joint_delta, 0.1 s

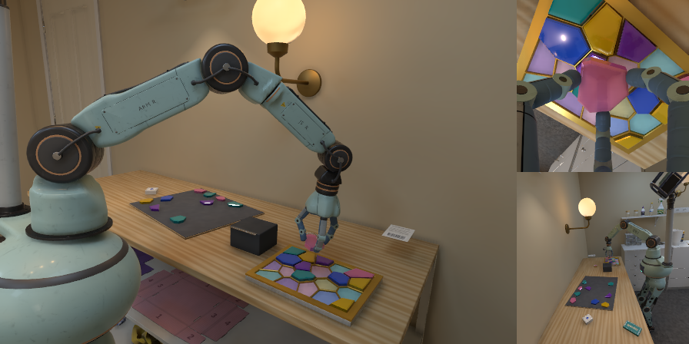R joints 41 53 76 10 55 39, 455 -369 101, -2 14 -99, 7 -99 -14, 53, tips 0 -33 146, 31 17 146, -30 17 146. Torso joints 321. Base. Camera -320 -722 493, 79 57 -23, 59 -81 2

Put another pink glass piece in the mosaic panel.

R517544457497498483485t500508498i490493497m510494497 B500500500
